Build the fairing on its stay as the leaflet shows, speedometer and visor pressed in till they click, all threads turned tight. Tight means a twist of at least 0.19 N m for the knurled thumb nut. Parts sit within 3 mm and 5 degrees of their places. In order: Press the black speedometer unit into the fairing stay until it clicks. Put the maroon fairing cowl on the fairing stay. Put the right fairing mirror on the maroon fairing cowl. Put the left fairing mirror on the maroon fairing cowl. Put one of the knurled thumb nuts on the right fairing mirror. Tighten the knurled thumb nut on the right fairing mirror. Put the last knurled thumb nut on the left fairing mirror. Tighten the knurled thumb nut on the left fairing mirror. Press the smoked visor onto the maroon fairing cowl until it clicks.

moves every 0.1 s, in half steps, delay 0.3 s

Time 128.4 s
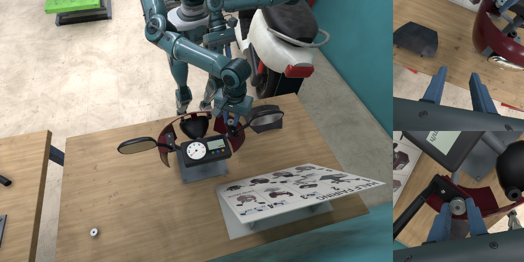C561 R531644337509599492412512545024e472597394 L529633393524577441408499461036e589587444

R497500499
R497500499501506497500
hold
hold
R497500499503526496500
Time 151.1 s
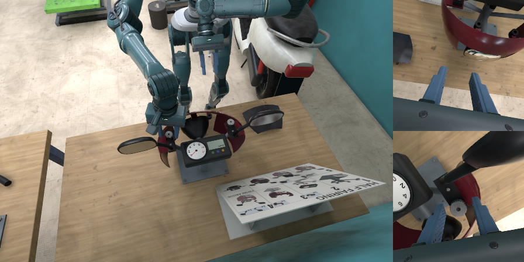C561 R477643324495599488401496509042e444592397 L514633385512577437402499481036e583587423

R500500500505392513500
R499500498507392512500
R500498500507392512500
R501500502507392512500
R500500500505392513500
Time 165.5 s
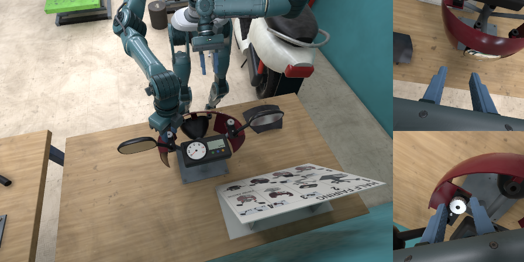C561 R478643324495599488553513584037e447595397 L514633385512577437402499481036e583587423

R501500502507390512500
R502502504506390515500
R499500503506390515500
R499500503506388515500
R498500501507388512500
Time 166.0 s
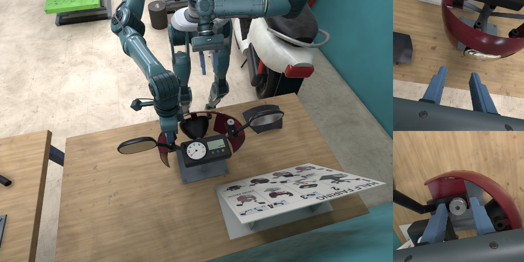C561 R478643324495599488462509592037e446594397 L514633385512577438402499481036e583587423

R498500501507388512500
R496500502507390512500
R498502501506390515500
R498502501506390515500
R497500499505388513500
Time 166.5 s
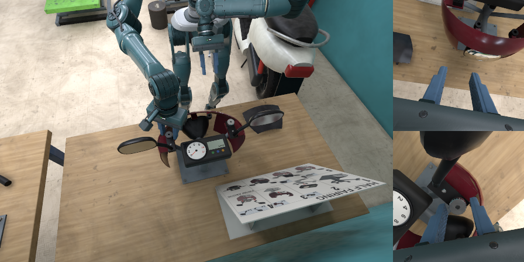C561 R477643325495599488402497518037e443591397 L514633385512577437402499481036e583587423

R497498499507388512500
R497500499508390514500
R500500500508390514500
R499500498507390512500
R499500498505388513500
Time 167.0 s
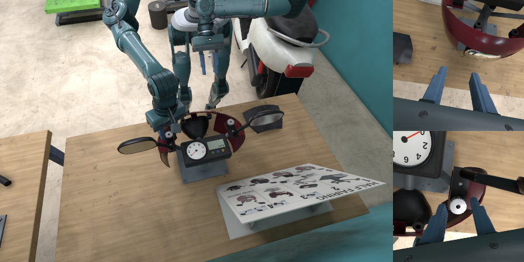C561 R476643324494599488433488427037e442589397 L514633385512577437402499481036e583587423

R499500498505390513500
R501500497507390512500
R498500496508390514500
R502500499508388514500
R502500499505388513500
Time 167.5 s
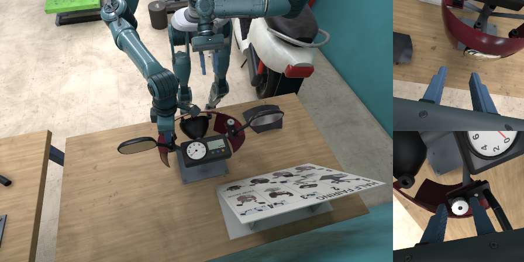C561 R476643324495599488526490404037e442587396 L514633385512577437402499481036e583587423

R502500499507388512500
R501500497507390512500
R504500498506414511500
R502500499501456506500
hold
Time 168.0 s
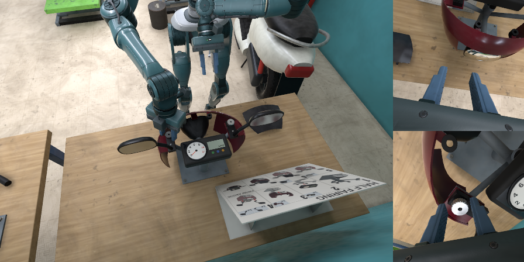C561 R476643323495599488596501471037e443585396 L514633385512577437402499481036e583587423

hold
hold
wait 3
R500502500
hold
hold
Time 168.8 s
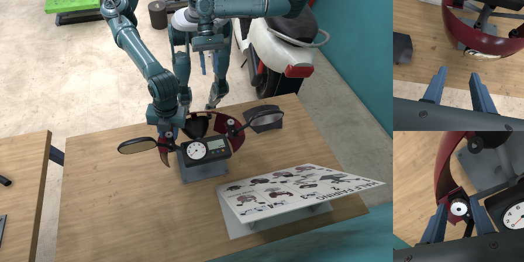C561 R477643323495599488599504490037e443585396 L514633385512577437402499481036e583587423

hold
R500500500500500500484
hold
hold
hold
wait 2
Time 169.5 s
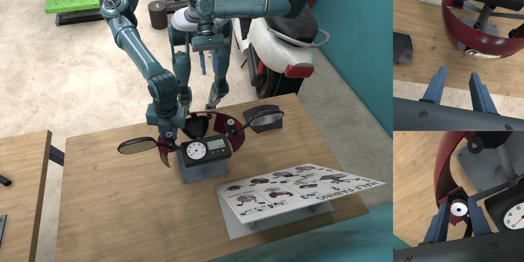C561 R477643323495599488599504490025e443585396 L514633385512577437402499481036e583587423

R498500501499524498496e501508502
R497500499496566493500
R496500500496598488500
R496500500494610485500
R496500502492612486500
R496500502492612486500
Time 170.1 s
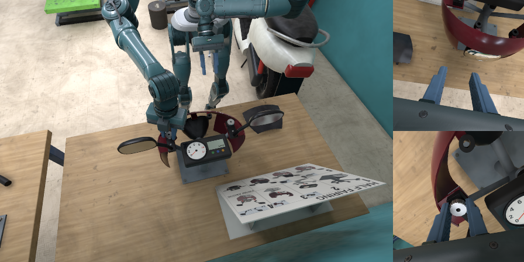C561 R477644323494599488592501461024e444586396 L514633385512577438402499481036e583587423

R496500502492612486500
R495498503492612486500
R497498504492612486500
R497498504492612486500
R500498504493612488500
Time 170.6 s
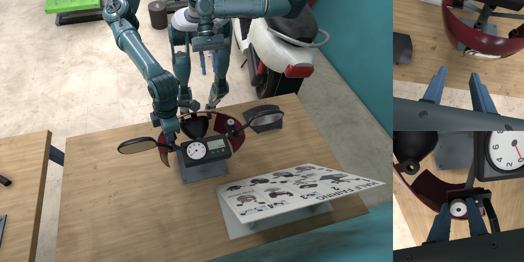C561 R477644323495599488517490402024e443588396 L514633385512577438402499481036e583587423

R500498504493612488500
R499498503493612488500
R501498502492612486500
R501498502492612486500e502516504
R501498502493610488500
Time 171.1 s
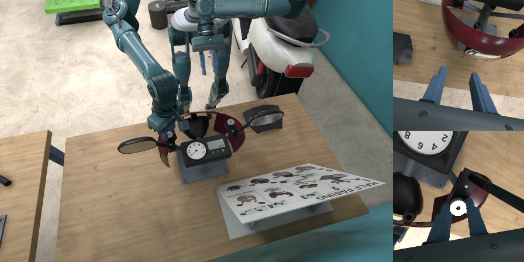C561 R476644324495599488426488434024e442589397 L514633385512577438402499481036e583587423

R500498500495610487500
R500498500495612487500
R500498500493612488500
R500498500493612488500
R499498498492612486500
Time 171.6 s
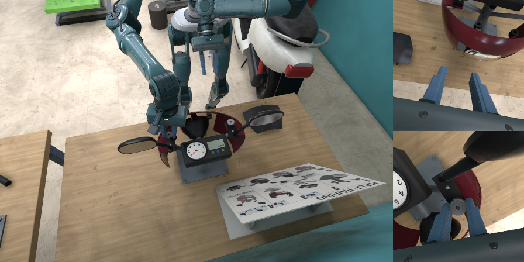C561 R477644324495599488404498527023e444592397 L514633385512577437402499481036e583587423

R499498498492610486500
R497498499492610486500
R497498499492612486500
R497498499492612486500
R497498499492612486500
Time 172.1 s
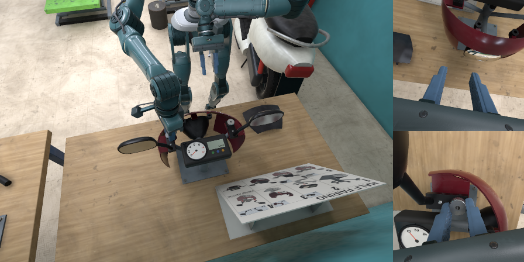C561 R478644324494599488471510595024e446594397 L514633385512577438402499481036e583587423

R497498499496588488500
R498498501497546495500
hold
hold
hold
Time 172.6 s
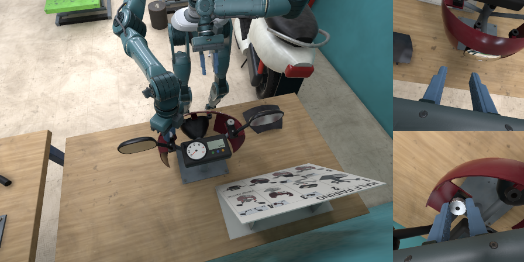C561 R478644324495599489557512581024e447595398 L514633385512577438402499481036e583587423

R498498501500498500513
hold
hold
hold
R502502499502476504500
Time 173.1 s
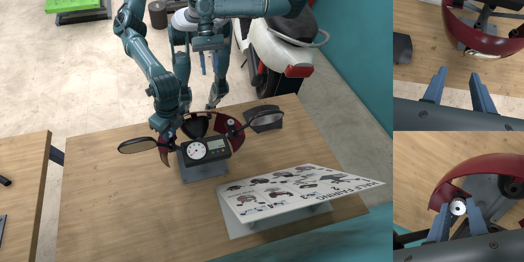C561 R477644324495599488558513580034e447595398 L514633385512577437402499481036e583587423

R501502502505434509500
R501500502505402513500
R501500502505390513500
R501500502507390512500
R499500503508390514500
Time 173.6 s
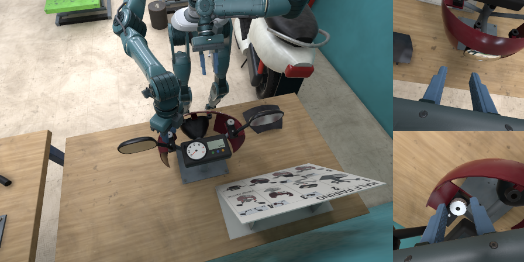C561 R477644324495599489531513594037e446594397 L514633385512577437402499481036e583587423

R499500503506388515500
R499500503505388513500e493500499
R498500501507390512500
R498502501508390514500
R498500501506390515500
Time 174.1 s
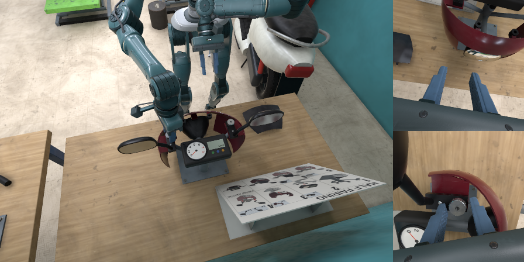C561 R477644324494599488436506577037e444593397 L514633385512577437402499481036e583587423

R498500501505388513500
R498500501507388512500
R496500500508390514500
R497500499508390514500
R497500499505390513500
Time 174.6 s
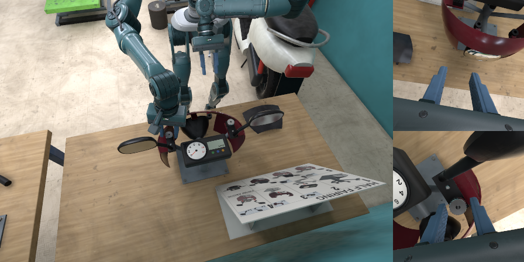C561 R477644324495599488401493487037e443591397 L514633385512577437402499481036e583587423

R499500498505390513500
R499500498507388512500
R499500498508390514500
R499500498507390512500
R502500499507388512500
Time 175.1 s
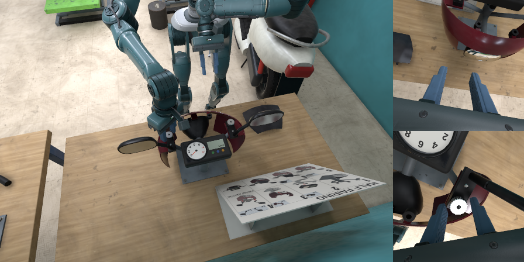C561 R476644324495599488458487410037e442588396 L514633385512577437402499481036e583587423

R501500497505390513500
R501498497505390513500
R501498497506390515500
R502500499508390514500
R502502499508388514500
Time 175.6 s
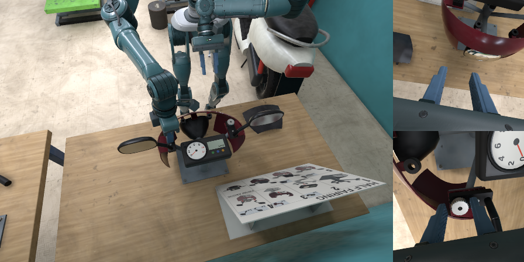C561 R476644324495599488554492416037e442586396 L514633385512577437402499481036e583587423

R502500499506412511500
R502500499503456505500
hold
R500500500
R500500500500500500500
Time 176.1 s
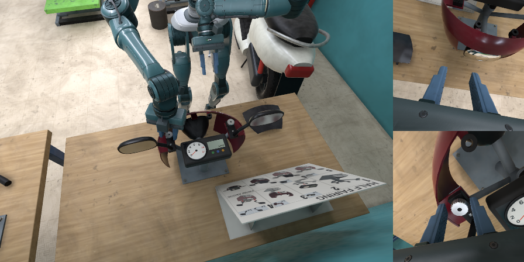C561 R477644323495599488599504488037e443585395 L514633385512577437402499481036e583587423

hold
hold
R500500500500500500484
hold
hold
hold
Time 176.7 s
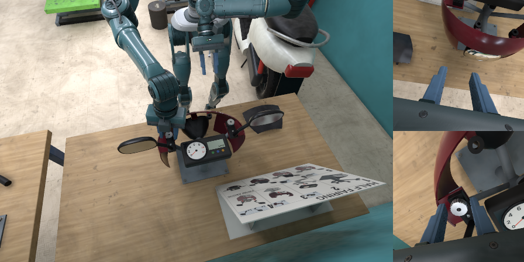C561 R477644323494599489599504490036e443585395 L514633385512577437402499481036e583587423

hold
R498500501500500500496
R498500501498524496500
R496500500496568493500
R496500500494600489500e501510502
R496500500493610488500
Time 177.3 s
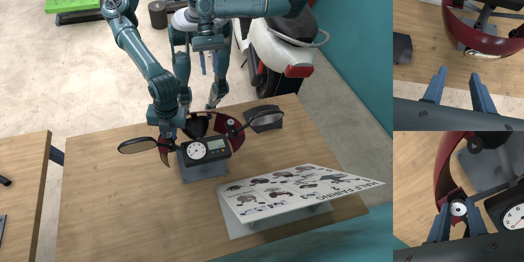C561 R477644323495599488599503485024e443585396 L514633385512577438402499481036e583587423

R496500502492612486500
R496500502492612486500
R495500503492612486500
R495498503492614486500
R497498504492612486500
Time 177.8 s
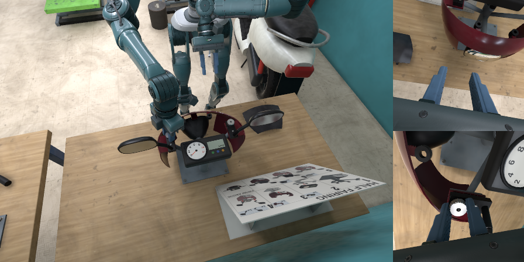C561 R477644323494599489546492411024e443587396 L514633385512577438402499481036e583587423

R499498503492612486500
R500498504493612488500
R499498503493612488500
R499498503493612488500
R501498502492614486500
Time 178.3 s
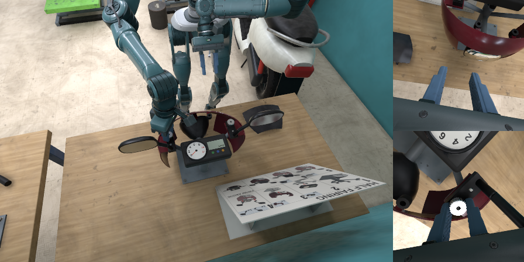C561 R476644324495599488449488415024e443588396 L514633385512577438402499481036e583587423

R501498502492612486500e501514502
R500498500493612488500
R500498500493612488500
R500498500493612488500
R498498501493612488500
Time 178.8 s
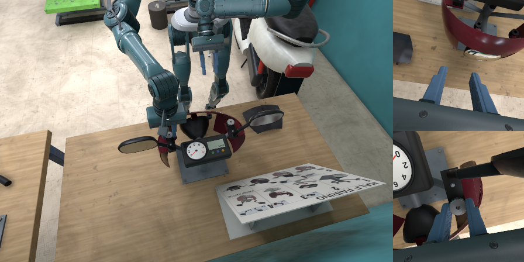C561 R477644324495599488400495498023e443591397 L514633385512577438402499481036e583587423

R498498501494612485500
R497500499494612485500
R497500499495610487500
R497500499493612488500
R497500499492612486500
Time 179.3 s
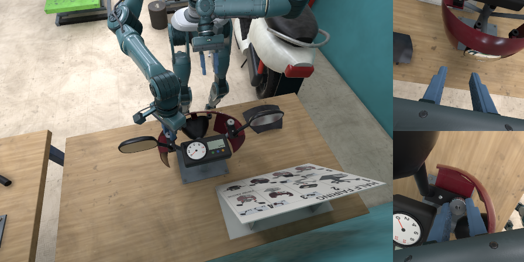C561 R478644324495599488445507583023e444593397 L515633385512577438402499481036e583587423

R497500499492612486500
R497498499495610487500
R497498499497586490500
R498500501497546495500
hold
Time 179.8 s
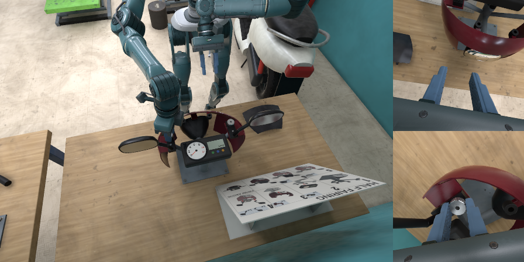C561 R478644324495599488541513591024e447595397 L514633385512577438402499481036e583587423

hold
hold
R498500501500498500513
hold
hold
hold
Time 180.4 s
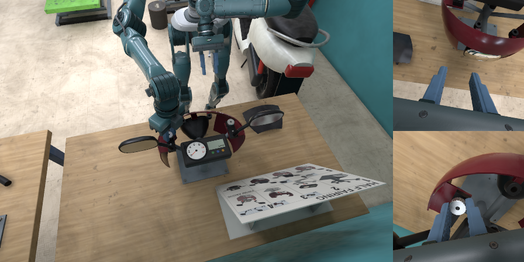C561 R478644324495599488558512580024e447595398 L514633385512577438402499481036e583587423

R501500502502476504500
R501500502503434510500e500500500
R500500500505402513500
R501500502506390515500
R499500503508390514500
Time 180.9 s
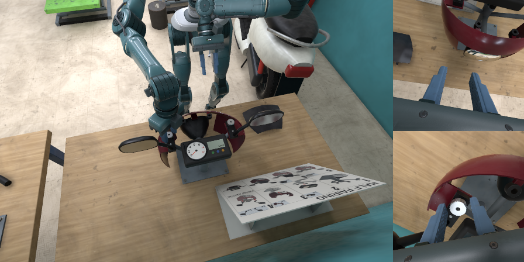C561 R477644324495599488548513587037e446595398 L514633385512577437402499481036e583587423

R501500502507390512500
R499500503507390512500
R499500503505390513500
R498500501505388513500
R498500501506390515500
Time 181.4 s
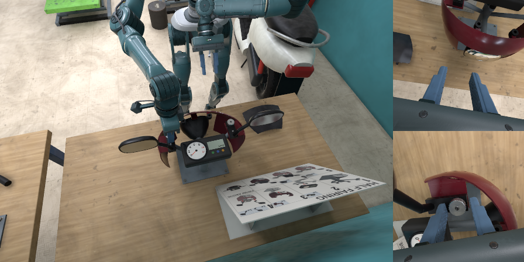C561 R477644324495599488453508588037e445593397 L514633385512577437402499481036e583587423

R498500501506390515500
R498500501508390514500
R496500500507390512500
R497500499507388512500
R497500499507388512500
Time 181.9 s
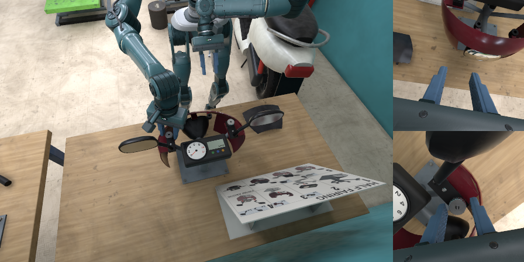C561 R477644325494599488400495508037e443590397 L514633385512577437402499481036e583587423

R500500500506388515500e500500500
R499500498506390515500
R499502498507390512500
R499500498507390512500
R499500498505388513500
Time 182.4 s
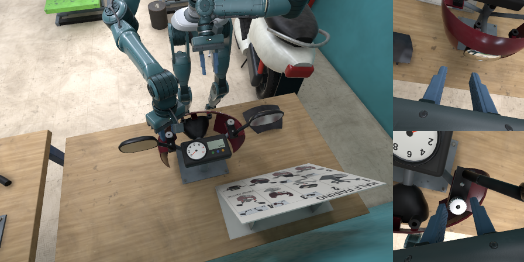C561 R476644324494599488441487420037e442589397 L514633385512577437402499481036e583587423

R501498497505388513500
R499500498508390514500
R501500497508390514500
R502500499507390512500
R502500499505390513500
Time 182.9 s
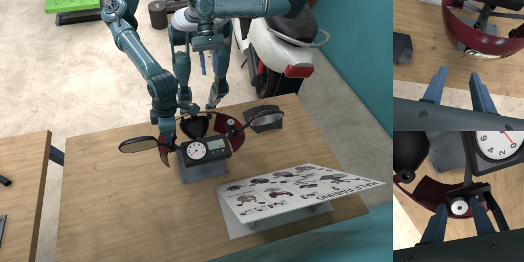C561 R476644324495599488536490407037e442587396 L514633385512577437402499481036e583587423

R502500499505390513500
R502500499506412511500
R500500500503454505500
R500500500
hold
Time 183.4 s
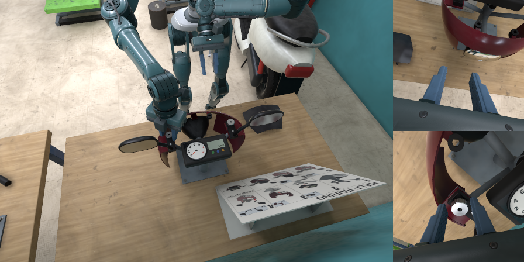C561 R476644323495599488598502479037e443585396 L514633385512577437402499481036e583587423

hold
R500500500500500500463
hold
R500500500
R498500501501502502500
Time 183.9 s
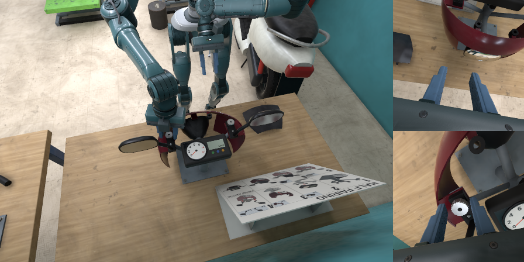C561 R476644323495599488599504490037e443585396 L514633385512577437402499481036e583587423

hold
hold
R496500500499524498500
R496500500496568493500
R496500500494600489500
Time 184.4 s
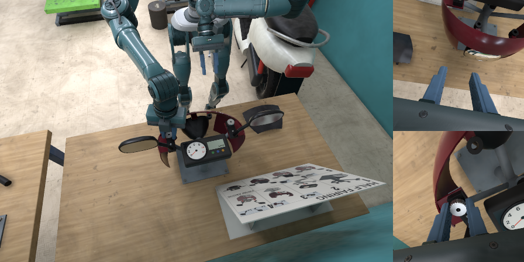C561 R477644323495599488599503490024e443585396 L514633385512577437402499481036e583587423

R496500500495612487500
R496500500492614486500
R494500501491614484500
R495498503490616485500
R495498503491616487500e491514505
